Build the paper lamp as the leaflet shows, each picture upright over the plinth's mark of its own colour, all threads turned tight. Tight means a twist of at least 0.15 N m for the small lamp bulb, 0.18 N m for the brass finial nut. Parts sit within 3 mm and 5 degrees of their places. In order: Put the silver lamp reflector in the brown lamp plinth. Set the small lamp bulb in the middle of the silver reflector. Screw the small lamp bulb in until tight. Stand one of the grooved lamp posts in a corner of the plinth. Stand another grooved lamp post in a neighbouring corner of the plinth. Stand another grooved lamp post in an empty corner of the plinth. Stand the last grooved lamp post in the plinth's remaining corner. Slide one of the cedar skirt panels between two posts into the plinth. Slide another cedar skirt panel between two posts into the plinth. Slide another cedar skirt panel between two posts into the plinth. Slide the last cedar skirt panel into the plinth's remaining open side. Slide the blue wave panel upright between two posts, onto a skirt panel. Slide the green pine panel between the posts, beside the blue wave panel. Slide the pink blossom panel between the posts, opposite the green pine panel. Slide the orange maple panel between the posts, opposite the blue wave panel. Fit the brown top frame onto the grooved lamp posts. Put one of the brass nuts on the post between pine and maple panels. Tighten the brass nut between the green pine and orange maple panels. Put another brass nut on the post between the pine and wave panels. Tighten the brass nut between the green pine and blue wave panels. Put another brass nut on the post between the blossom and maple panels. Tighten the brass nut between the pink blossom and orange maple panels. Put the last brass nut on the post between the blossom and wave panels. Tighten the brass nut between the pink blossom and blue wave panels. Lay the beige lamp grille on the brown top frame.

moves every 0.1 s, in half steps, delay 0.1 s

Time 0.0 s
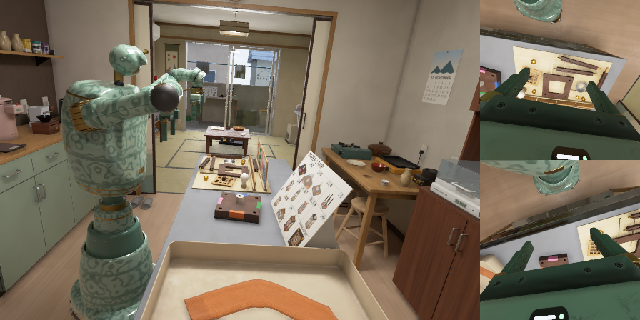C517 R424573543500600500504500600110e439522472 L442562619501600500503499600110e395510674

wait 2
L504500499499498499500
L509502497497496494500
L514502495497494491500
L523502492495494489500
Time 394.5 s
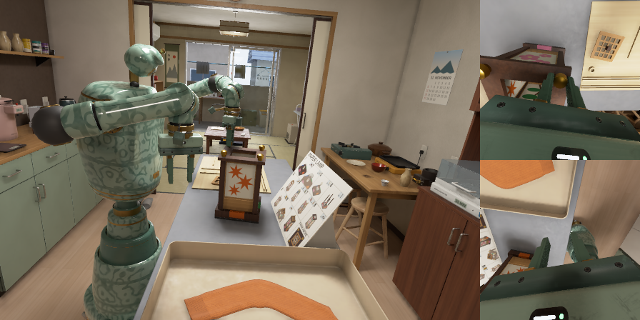C517 R463574420500600500408500461040e396535401 L493574531501600501529499596024e469512600

hold
hold
L500498500500500500500
hold
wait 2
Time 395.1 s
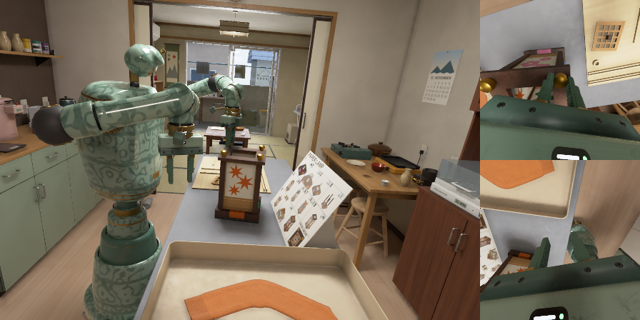C517 R463574420500600500408500461040e396535401 L493574531500600501540499592024e469512599

L499500501500500500510
L499500501500500500509
hold
hold
L499498499500496500500
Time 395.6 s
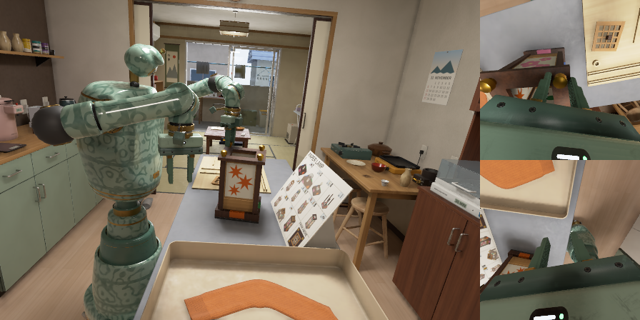C517 R463574420500600500408500461040e396535401 L493574531500600501540499592033e469512599

L499500499497460500500
L500504500497414500500
L500504503500388500500
L499500501501380501500
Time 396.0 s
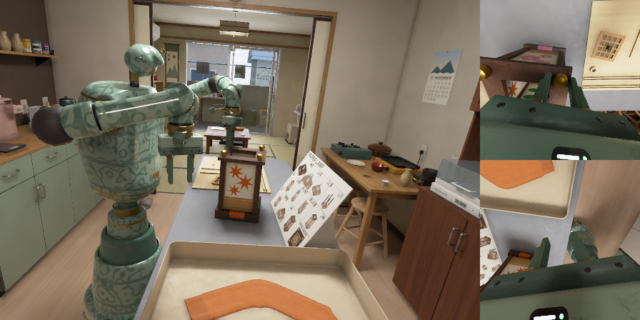C517 R463574420500600500408500461040e396535401 L493574531500600500512500599033e469513600

L497498500500380500500
L499500501500378500500
L500500503500380500500
L499500501500378500500
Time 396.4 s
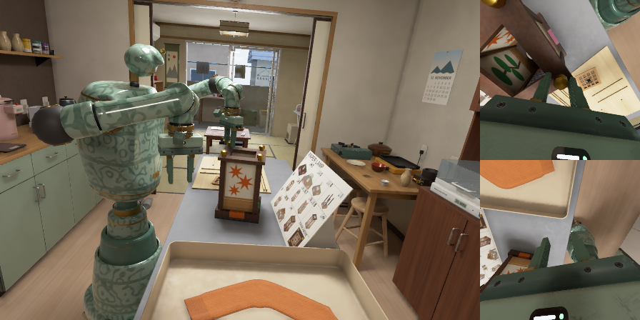C517 R463574420500600500408500461040e396535401 L493575531501600500432501573033e470514600

L497498500501380501500
L496498501501378501500
L499500501500378500500
L499500501501382499500
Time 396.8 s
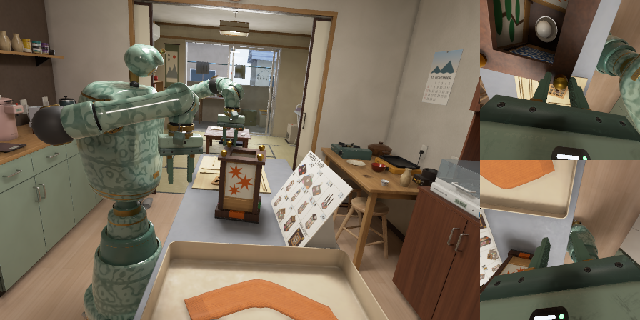C517 R463574420500600500408500461040e396535401 L493574532500600501400500494033e470515600

L499500501501380499500
L497498500500378500500
L499498499500378500500e506516503
L499500499500380500500
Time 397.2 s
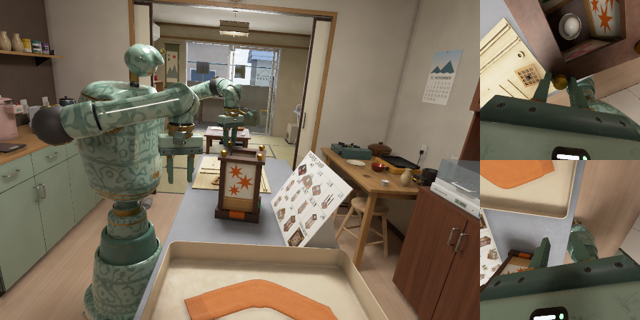C517 R463574420500600500408500461040e396535401 L493575532501600501440501420033e471516600

L500500500501380501500
L499500501501382501500
L499498499500378500500
L499498499501380499500
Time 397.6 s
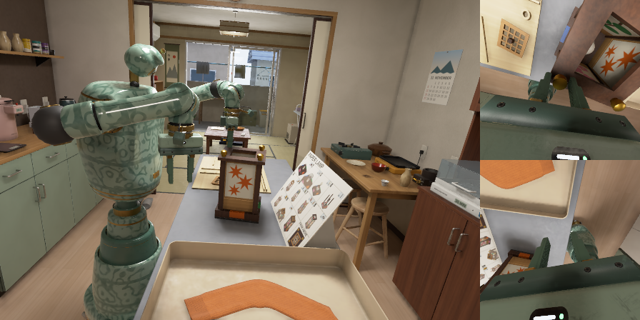C517 R463574420500600500408500461040e396535401 L493575531500600501523501403033e472519600

L500500500501378501500
L500500500500378500500
L501500501500380500500
L500500500500384500484
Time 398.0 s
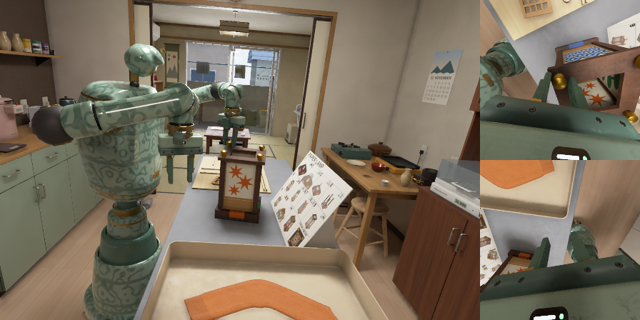C517 R463574420500600500408500461040e396535401 L493575531500600501589500455033e473522601

L500498500501418501500
L500498500501464501500
hold
L497498500500504500500
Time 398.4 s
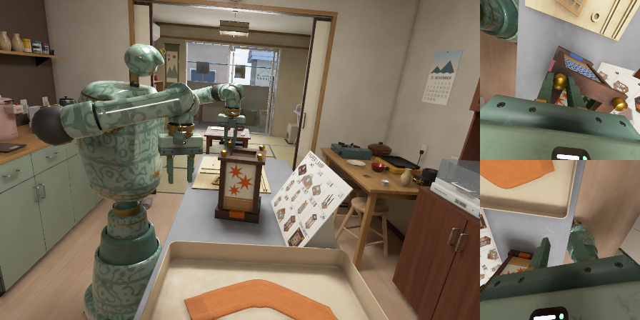C517 R463574420500600500408500461040e396535401 L493575531500600501599500512024e473524600

L497498500500538500490
L497498500500580500500
L499498501500604500500
L499498501499612499500
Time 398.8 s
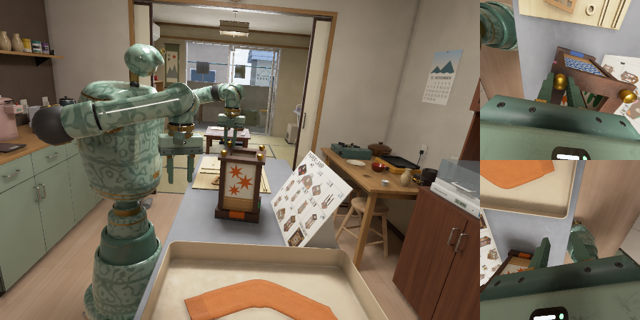C517 R463574420500600500408500461040e396535401 L493575531500600501599500484024e473523600

L499498501499614499500
L499498501500612500500
L499500501500614500500
L499500501499612499500
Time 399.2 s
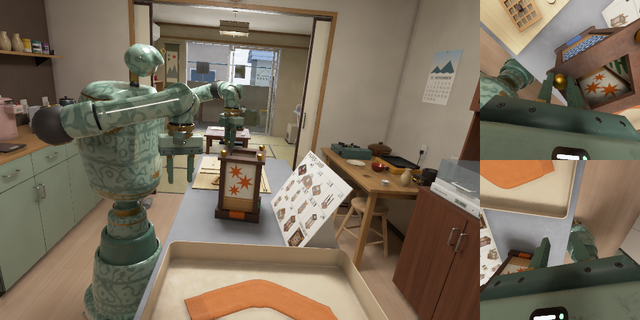C517 R463574421500600500408500461040e396535401 L493575531500600501556501417024e472520600

L499500501499612499500
L500500500497612500500
L500500500499612501500
L500500500499612499500
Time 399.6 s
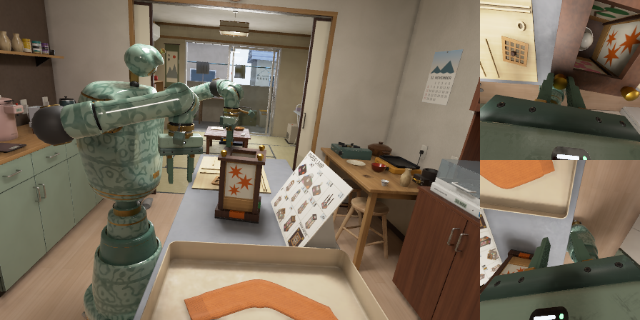C517 R463574421500600500408500461040e396535401 L493575532500600502478502402024e471517600

L500500500497612500500
L500500500499612501500
L500500500499614501500
L500500500497614500500
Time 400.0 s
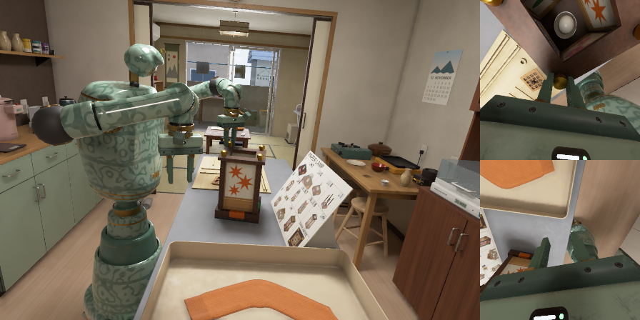C517 R463574421500600500408500461040e396535401 L493575532501600501414501448024e471516600

L500500500497614500500
L500500500500612500500
L500500500500614500500
L500500500499612499500
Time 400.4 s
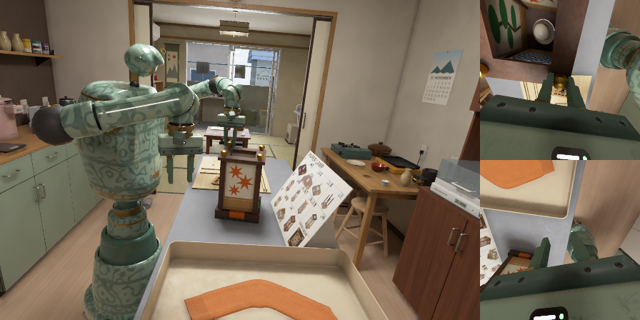C517 R463574421500600500408500461040e396535401 L493575532501600501404501528024e470514600

L500500500499612499500
L500500500499614499500
L500500497499612499500
L500500497499612499500
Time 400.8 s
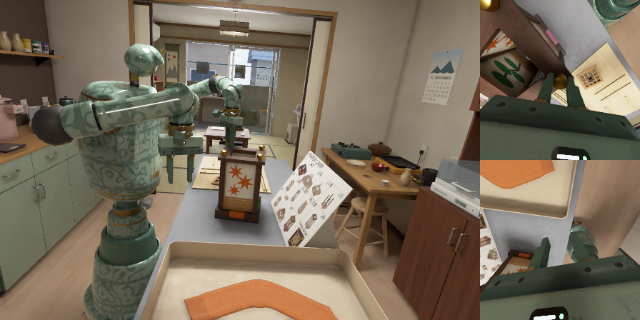C517 R463574420500600500408500461040e396535401 L493575532500600500454500589024e470514600

L500500497497614500500
L500500497497610500500
L499500499497576500500
hold
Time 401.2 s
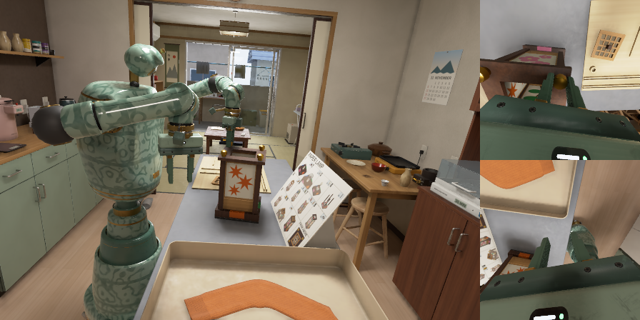C517 R463574421500600500408500461040e396535401 L493575531500600501533499595024e469513599

hold
L500500500500500500500
hold
hold
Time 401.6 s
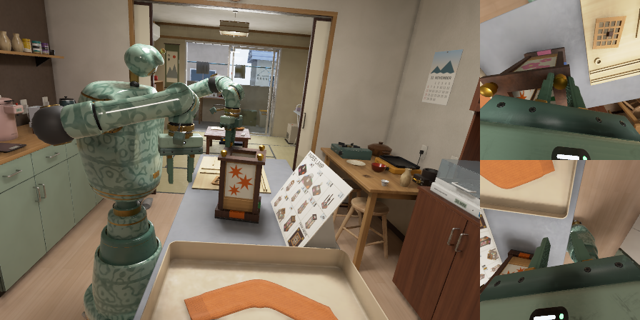C517 R463574421500600500408500461040e396535401 L493575531500600501546499589024e469513599

L500500500499500501510
L500500500500500500509
L500500500499498499500
L499498501499462499500
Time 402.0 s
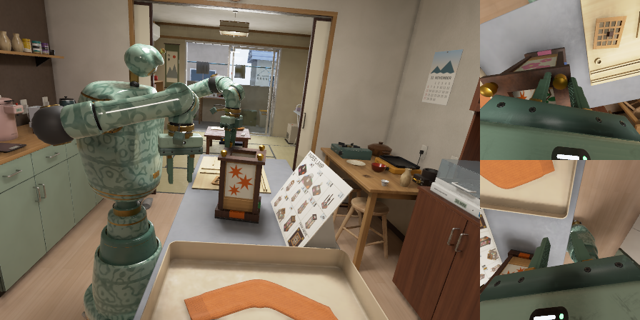C517 R463574420500600500408500461040e396535401 L494575531500600500546500589034e469513599

L499496501500414500500
L499496501500386500500
L499498501500380500500
L499498501500380500500
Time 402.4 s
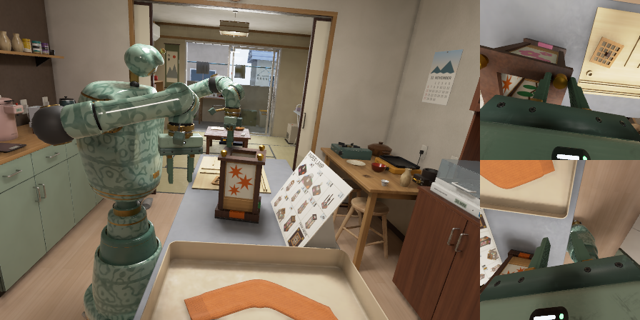C517 R463574420500600500408500461040e396535401 L494575531501600500497500600033e469513600

L499498501500380500500
L499498501500378500500
L499500501500378500500
L499500501501378501500
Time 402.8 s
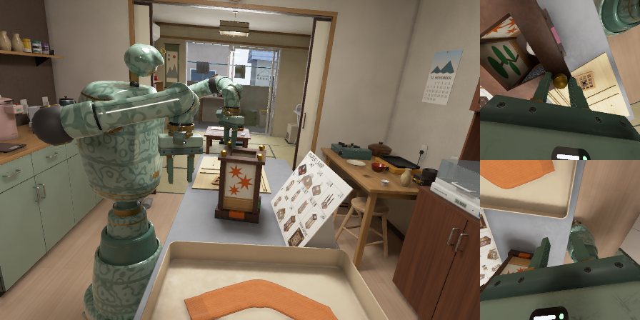C517 R463574420500600500408500461040e396535401 L493574532501600500422501563033e470514600

L497500503501378501500
L497500500500380500500
L497500500500378500500
L497498500500380500500
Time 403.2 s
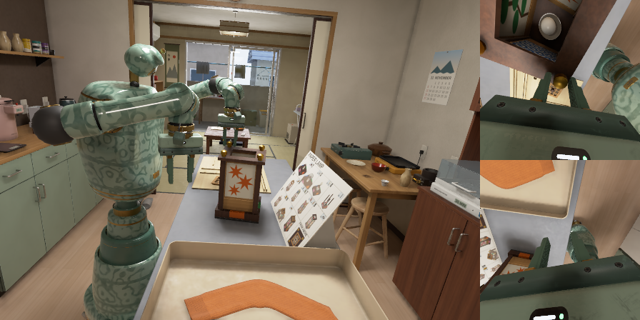C517 R463574420500600500408500461040e396535401 L493575532501600501402501480033e470515600

L499498501501380499500
L499500501501380499500e506514500
L499500499500378500500
L499500499500378500500
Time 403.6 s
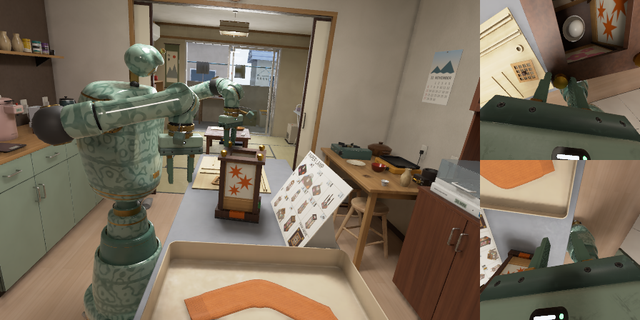C517 R463574420500600500408500461040e396535401 L493574532501600501452502412033e471517600

L499498499501380501500
L499498499501380501500
L500498500500378500500
L500500500500378500500
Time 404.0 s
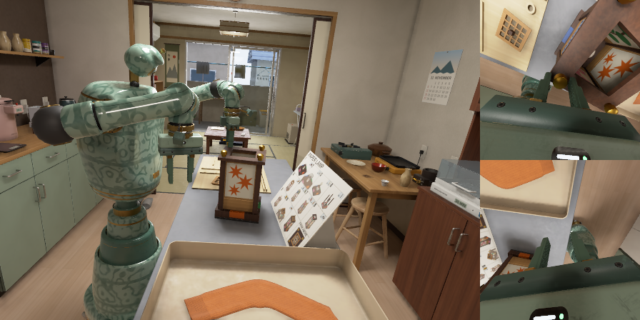C517 R463574420500600500408500461040e396535401 L493574531500600501536501407033e472519600

L500500500500378500500
L500500500501380501500
L500498500501382501484
L500500500500418500500
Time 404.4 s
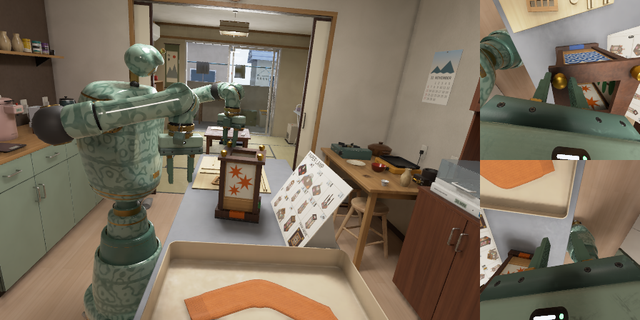C517 R463574420500600500408500461040e396535401 L493574531500600500595501468033e473522601

L500500500500464500500
hold
L499500501500502500500
L499500501500536500490
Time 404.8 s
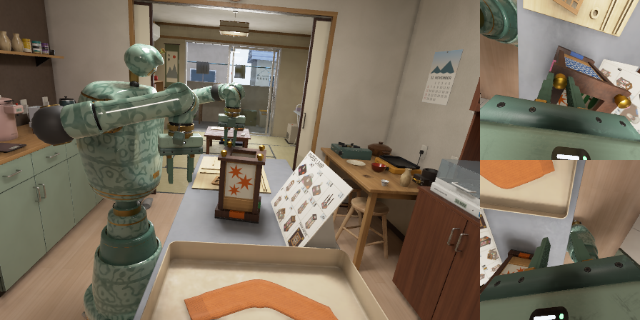C517 R463574420500600500408500461040e396535401 L493575531499600500600501505024e473523601

L499500501500580500500
L497500500500604500500
L497500500499610499500
L499500501499612499500
